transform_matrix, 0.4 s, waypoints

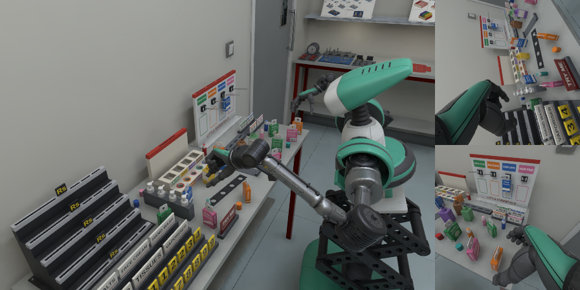R 350 -421 942, 5 52 -85, 99 -13 -2, 84, tips 15 -3 125, 21 97 126, 4 96 125, -12 96 122, -27 94 107. L 537 452 1073, 64 27 -72, -37 93 1, 24, tips 15 -20 124, 15 -74 126, 6 -43 74, -10 -40 66, -22 -39 59. Base. Camera 222 1205 1675, 30 -81 -51, -94 -34 -3
right matrix: 0.124 0.991 0.049 0.350 0.843 -0.131 0.522 -0.421 0.523 -0.024 -0.852 0.942; gripper: 0.084; thumb: 0.015 -0.003 0.125; index: 0.021 0.097 0.126; middle: 0.004 0.096 0.125; ring: -0.012 0.096 0.122; little: -0.027 0.094 0.107
left matrix: -0.667 -0.373 0.645 0.537 -0.259 0.928 0.269 0.452 -0.698 0.013 -0.716 1.073; gripper: 0.024; thumb: 0.015 -0.020 0.124; index: 0.015 -0.074 0.126; middle: 0.006 -0.043 0.074; ring: -0.010 -0.040 0.066; little: -0.022 -0.039 0.059
base: 0.000 0.000 0.000

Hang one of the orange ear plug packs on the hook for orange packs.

right matrix: 0.109 0.992 0.056 0.358 0.849 -0.122 0.514 -0.409 0.517 -0.008 -0.856 0.915; gripper: 0.063; thumb: 0.015 0.009 0.125; index: 0.021 0.085 0.126; middle: 0.004 0.084 0.125; ring: -0.012 0.085 0.122; little: -0.028 0.080 0.109
left matrix: -0.667 -0.373 0.644 0.536 -0.259 0.928 0.270 0.452 -0.698 0.013 -0.716 1.073; index: 0.015 -0.074 0.125; middle: 0.006 -0.044 0.074; little: -0.021 -0.039 0.059
